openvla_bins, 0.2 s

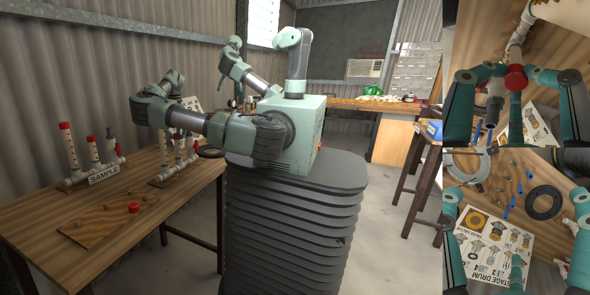R 67 -343 1297, 0 94 35, -49 31 -82, 142, tips 0 -82 147, 71 41 147, -71 41 147. L -200 -52 994, -2 93 36, -88 16 -45, 25, tips 0 19 144, 18 -11 144, -17 -11 144. Base. Camera 482, 0 -94 -35

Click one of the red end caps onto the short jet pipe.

128 128 128 128 128 128 255 128 128 128 128 128 128 128 128 128 128 130 129 128 128 128 60 128 128 128 128 128 128 128 128 128 128 128 128
